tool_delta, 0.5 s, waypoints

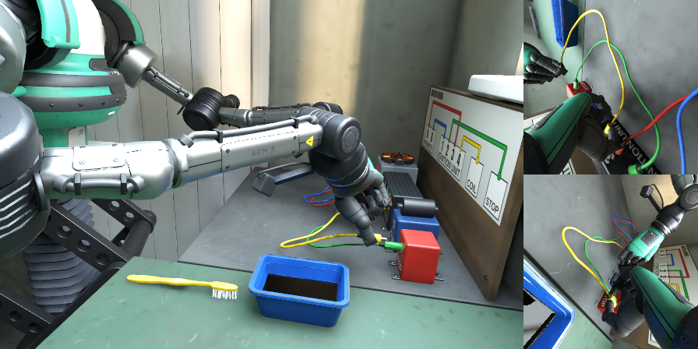R 175 263 470, 49 86 -15, 16 8 98, 2, tips 18 34 107, 18 58 108, 6 45 62, -10 44 55, -22 42 51. L 241 291 658, 69 71 12, 21 -36 91, 7, tips 19 -31 106, 21 -61 108, 7 -45 62, -10 -43 56, -22 -42 51. Base. Camera 329, 0 32 95, 100 -1 0

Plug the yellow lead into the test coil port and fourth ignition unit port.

R500500500500500500498t501509495i501492496m500500500r500500500l500500500 L506500497499500499499t499499499i497499499m500501510r500503510l501502506
